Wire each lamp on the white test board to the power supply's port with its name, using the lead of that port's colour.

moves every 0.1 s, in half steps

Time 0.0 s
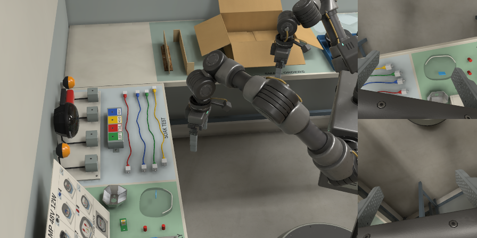C538 R596787682500600500469500405110e631723734 L516791592500600500468500405110e565722551

hold
R500498500 L500498500
R500492500e500492500 L500492500e500492500
R500482500e500482500 L500482500e500482500
R500472500e500472500 L500472500e500472500
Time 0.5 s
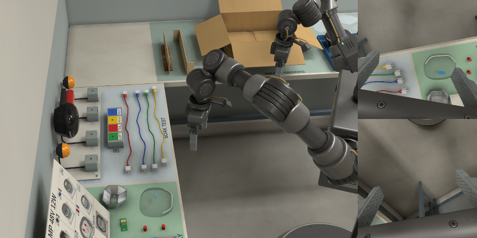C538 R596786682500600500469500405110e631721734 L516791592500600500468500405110e565721551

R500464500e500464500 L500464500e499464498
R500458500e500458500 L500456500e500458500
R500450500e502452499 L500450500e501452502
R502442499e505448497 L500442500e503448505
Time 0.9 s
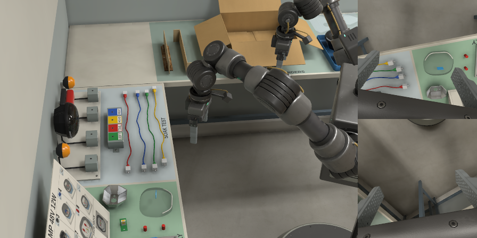C538 R596777682500600500469500405110e632713734 L516782592500600500468500405110e565713552

R503444501e503448498 L502444499e503450505
R502450499e502452499 L502450499e501452502
R500456500e498456501 L502456499e500454500
R498454501e500454500 L500456500e500454500
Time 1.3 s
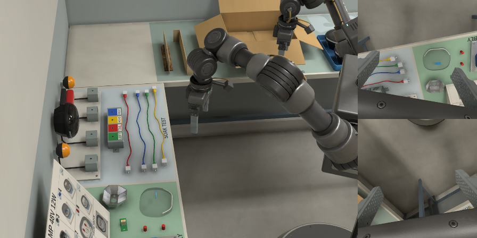C538 R596767682500600500468500405110e632703733 L516771592500600500468500405110e566703552

R500452500e500454500 L500452500e500452500
R500454500e498454501 L500454500e499454498
R502456499e498454501 L501454502e500454500
R500452500e500452500 L500452500e500452500
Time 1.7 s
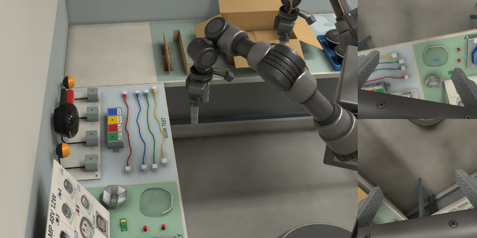C538 R596758682500600500468500405110e632694734 L516762592500600500468500405110e566694552

R500452500e500452500 L500454500e500454500
R500452500e502452499 L500452500e500454500
R500454500e500454500 L500454500e500454500
R500452500e500454500 L500452500e500452500
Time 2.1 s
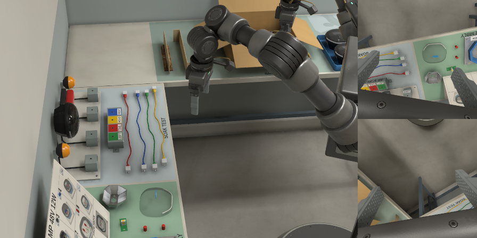C538 R596749682500600500468500405110e632685733 L516753592500600500468500405110e566685552

R500456500e498456501 L500456500e499454498
R500454500e500454500 L500452500e500454500
R500456500e500456500 L500456500e499456498
R500454500e500454500 L500454500e500454500
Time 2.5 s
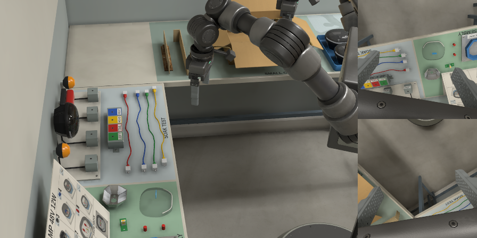C538 R596741682500600500469500405110e632676733 L516745592500600500468500405110e566676552

R502454499e500454500 L502454499e500454500
R502452499e500454500 L502452499e500452500
R500454500e500454500 L500454500e500454500
R500452500e500454500 L500452500e500454500
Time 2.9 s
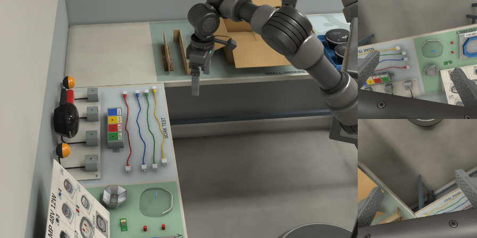C538 R596730682500600500468500405110e632667733 L516735592500600500468500405110e566666552

R500454500e500454500 L500454500e500454500
R500454500e500454500 L500454500e500454500
R500456500e500454500 L500456500e500454500
R500456500e500454500 L500456500e499454498
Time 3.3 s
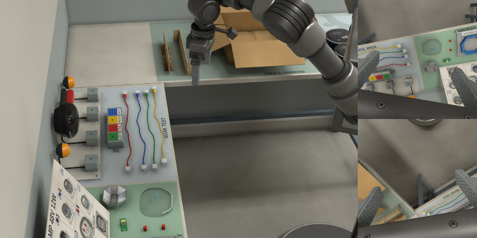C538 R596722682500600500468500405110e632658733 L516726592500600500468500405110e566657552

R500456500e498456501 L500456500e499454498
R500460500e498458504 L500460500e497456495
R500468500e496464505 L501468502e496462493
R500478500e498474504 L501478502e497474495
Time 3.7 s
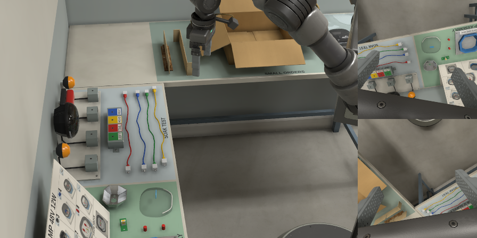C538 R596714682500600500468500405110e631650734 L516718592500600500469500405110e565649551

R500486500e499486503 L500486500e499486498
hold
hold
hold
B501500502
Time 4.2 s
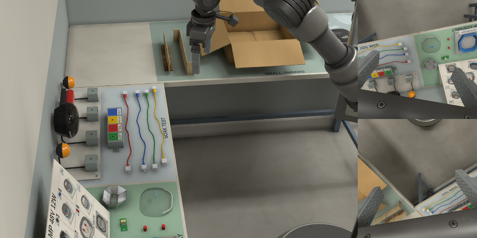C538 R596712682500600500468500405110e631648734 L516717592500600500468500405110e565647551

B504500509
B508500520
B513500532
L495502496 B518501543
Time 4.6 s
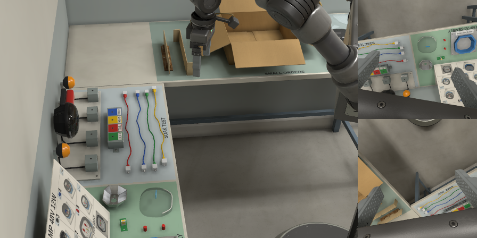C538 R592712680500600500472500404110e622648733 L515716588500600500472500404110e565647547

L494504494 B522501553
L496502493 B525501560
R498500497 B528502566
B531502574
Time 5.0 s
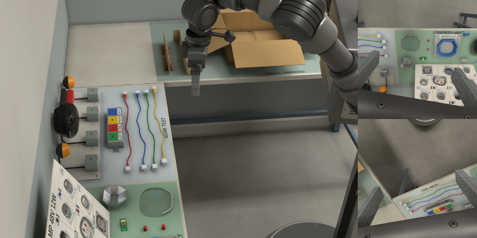C538 R569712668500600500491500400110e592648726 L512717562500600500491500400110e569647533

B533502577
B534502579
L498502497 B534503580
B533503579
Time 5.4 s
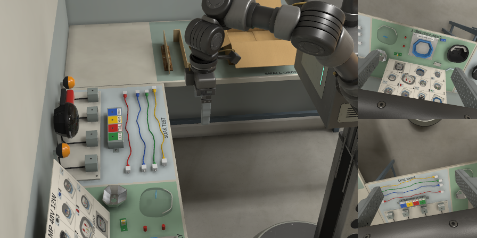C538 R545712646500600500514500401110e554648709 L514717530500600500514500401110e577647515

B532502576
B530502569
B528502567
B525502559
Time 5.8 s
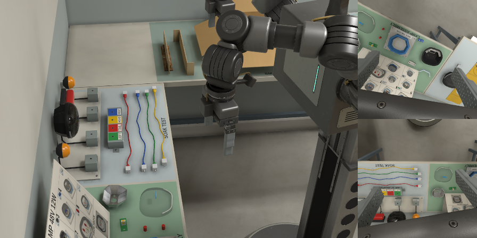C538 R530712625500600500533500406110e524648685 L522717505500600500533500406110e587647501

B521502550
B517501539
L502498503 B513501529
L502496506 B508501519
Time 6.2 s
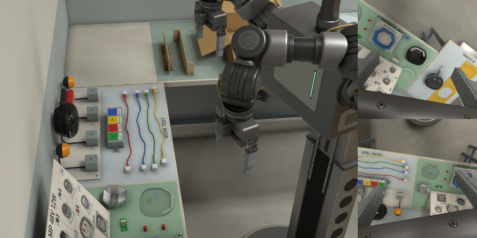C538 R521712607500600500547500412110e508648669 L531717486500600500547500412110e595647494

hold
R503498508 L500498507
hold
hold
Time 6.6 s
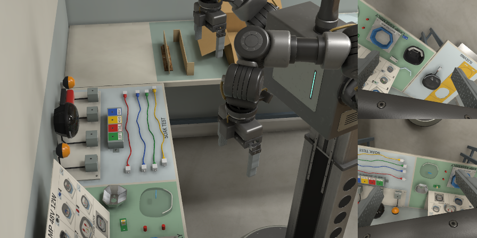C538 R521712606500600500548500412110e507648667 L532717486500600500548500412110e595647494

hold
hold
R494518502500502500460e498502508 B500500500
R489538509498508501460e498504518
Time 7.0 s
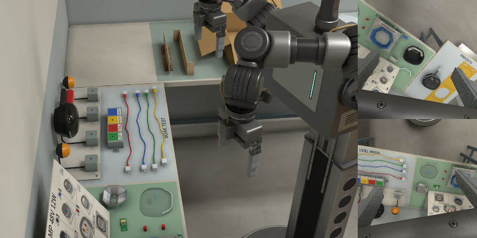C538 R521713606500600500548500412110e507648668 L532717485500600500548500412110e595647494

R481564519498522504460e497506528
R475580524497540507460e499506527
R470590524497564509460e488514515
R473586520498580511460e479522497
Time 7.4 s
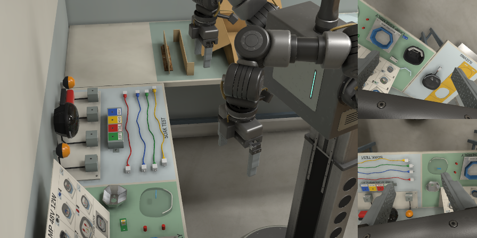C538 R516728610496600499524500403063e506649672 L532716486500600500548500412110e595647494

R476578518499590513465e477522479
R478568514501592513500e480516465
R481562515503594515500
R483560514504594514500e492504443
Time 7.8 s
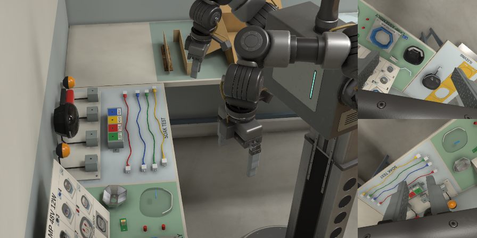C538 R512742613488599505463500407028e501653666 L532717486500600500548500412110e595647494

R483558514508592512500e499498439
R481558515509592511500e493508438
R481558515511594510500e481526441
R481560515513594508500
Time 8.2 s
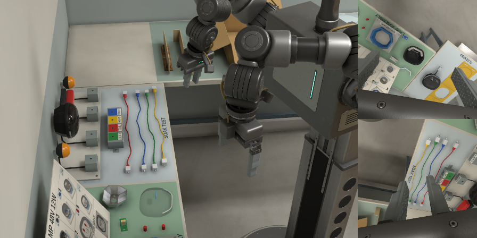C538 R508754616488597519416500446028e500655654 L532717486500600500548500412110e595647494

R481560515513594506500
R482560516515592505500
R482558516514592503500
R482560516513594499500e461562499
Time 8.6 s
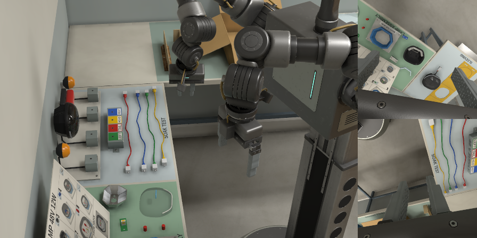C538 R505765619502595533400500506028e492666648 L532717486500600500548500412110e595647494

R481560515512594497500
R481560515513592494500
R481558515512590492500
R482558516511590491500
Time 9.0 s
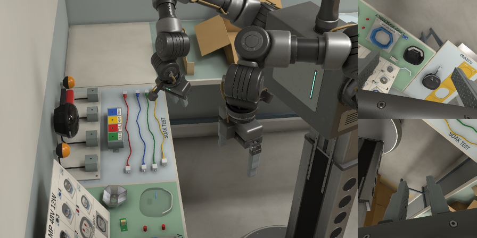C538 R501776621524591533419500558028e484680652 L532717486500600500548500412110e595647494

R482558516508592490500
R482560516507592488500
R482560516504592488500
R483560514501592487500
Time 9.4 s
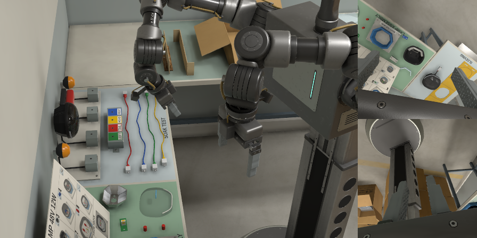C538 R497789624549586512475500597028e479696668 L532717486500600500548500412110e595647494

R483558514500592486500
R481558515499592487500
R481560515497592488500
R483560514492594488500
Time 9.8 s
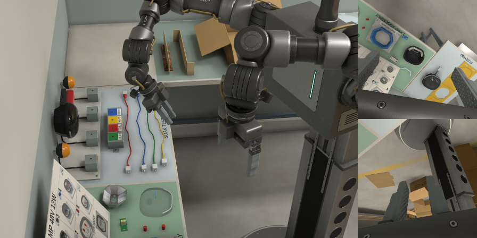C538 R494801627554581479537499593028e482712691 L532717486500600500548500412110e595647494

R483560514491592489500e553566623
R481562515489594490500e563558616
R479570516487592492500
R477580515487590494500
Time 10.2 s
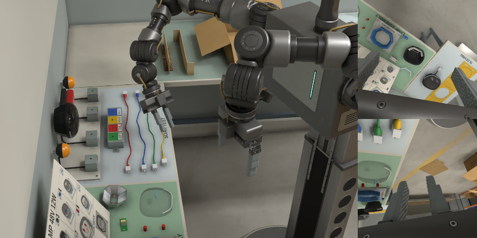C538 R490813630535576445585499553028e493724713 L532717486500600500548500412110e595647494

R477590512489576498500
R478594507490562499500
R486580497493538500500
R493564490496518500500
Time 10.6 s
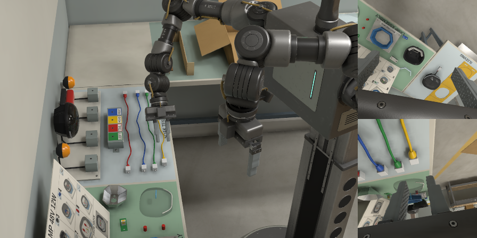C538 R486831632510571431599499514028e500735720 L532716486500600500548500412110e595647494

R497544485498506501500
R501532487
R503516491
R502506496
